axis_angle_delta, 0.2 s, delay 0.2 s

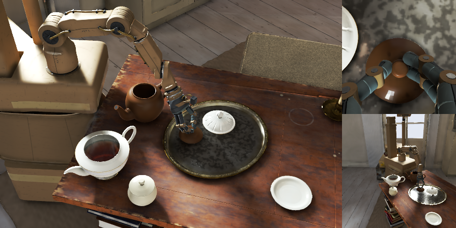R 511 -129 467, 47 -40 -79, -57 -82 8, 12, tips 0 -14 122, 10 11 123, -10 14 124. Camera 482 -1122 1543, -3 70 -71, 100 6 1

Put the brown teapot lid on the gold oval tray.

position: 0.0 0.0 -0.3; rotation: 0.98 0.13 -0.12 0.3; gripper: 1.9; thumb: 0.0 -0.4 0.0; index: 0.0 0.4 0.0; middle: 0.0 0.4 0.0
